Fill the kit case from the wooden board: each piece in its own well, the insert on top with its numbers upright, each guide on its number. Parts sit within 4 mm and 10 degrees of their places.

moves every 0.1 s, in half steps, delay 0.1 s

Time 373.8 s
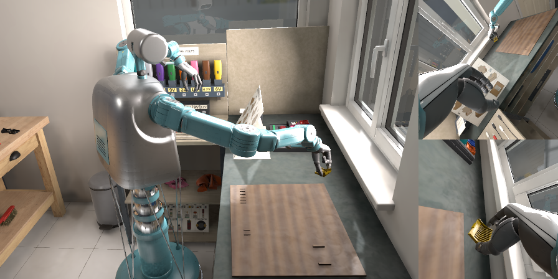C526 R611688566523595479570499572028t515517624i516574626m507545563e528628516 L467633676500600500406500534030t515476625i521431625m504431625e381589718

B536514566
B533512561
B527510551
B519507537
B510504520
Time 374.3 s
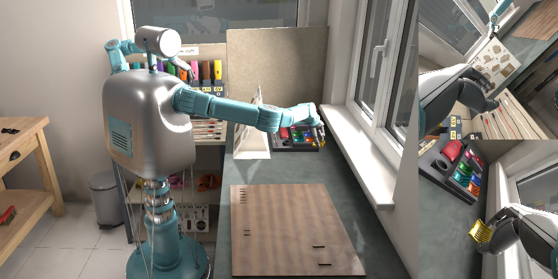C526 R621688619526595484554499584028t515517624i516574626m507545563e548628551 L458633699500600500401500515030t515476625i521431625m504431625e366589723

B505501510
R501500496502500499500 B508500515
B517499531
B527499548
R500502506 B534500560
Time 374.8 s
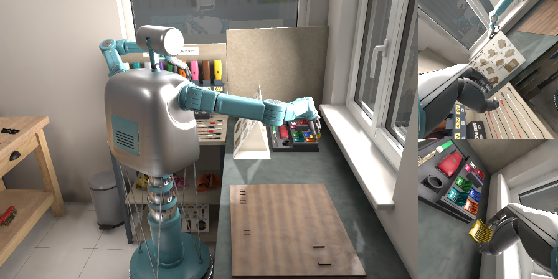C526 R623688641528595487547498588028t515517624i516574626m507545563e555628567 L454632706500600500400500506030t515476625i521431625m504431625e360589723

B538500566
B538500567
B535500563
B530500554
B523500541
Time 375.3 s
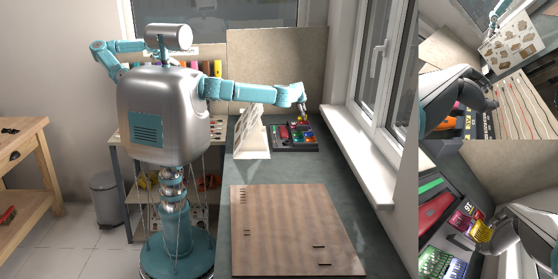C526 R620688708530595494523499597028t515517624i516574626m507545563e574628622 L440633728500600500402500480030t515476625i521431625m504431625e344589719

B514500525
hold
hold
hold
hold
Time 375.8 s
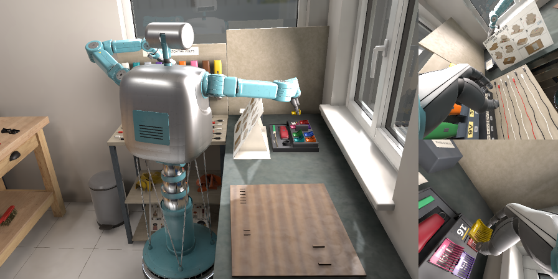C526 R618688719531595496519499598028t515517624i516574626m507545563e576628631 L437632730500600500403500476030t515476625i521431625m504431625e342589718

hold
hold
hold
R493506509499492498500
R486516520499484498500
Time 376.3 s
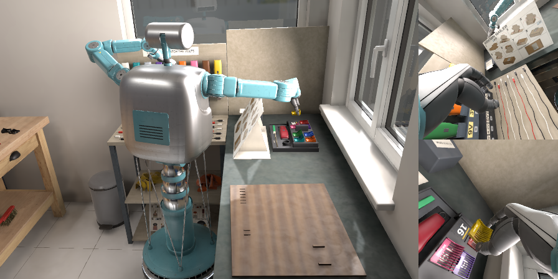C526 R618688719531595496516499599028t515517624i516574626m507545563e576628631 L437632731500600500403500476030t515476625i521431625m504431625e342589718

R487542517499486498500
R493564509
R499562503
R501546502
R500524500
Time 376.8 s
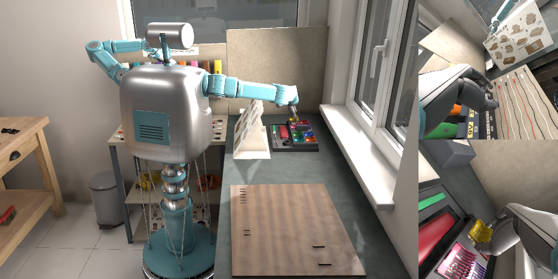C526 R616701722532595498510499599028t515517624i516574626m507545563e574634636 L437633731500600500403500476030t515476625i521431625m504431625e342589718

hold
hold
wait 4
R501498497
hold
R500500500
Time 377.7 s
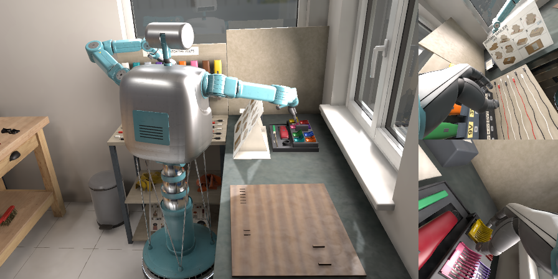C526 R616702722532595498510499599028t515517624i516574626m507545563e574634636 L437633731500600500403500476030t515476625i521431625m504431625e342589718

hold
hold
R500502500
R500504500
R500506500
R500506500
